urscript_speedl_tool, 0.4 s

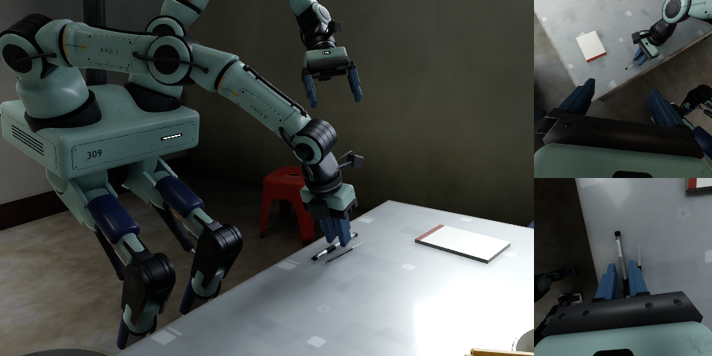R 126 396 916, 22 94 26, 75 0 -66, 22. L 150 143 1124, 15 77 -62, -99 7 -15, 94. Camera 419, -1 28 96, 100 5 0

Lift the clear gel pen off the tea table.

speedl(in_tool([-0.003, 0.001, 0.006, 0.00, 0.00, 0.00]), a=5) # right
rq_move(195) # right
speedl(in_tool([0.000, 0.000, 0.000, 0.00, 0.00, 0.00]), a=5) # left
rq_move(0) # left
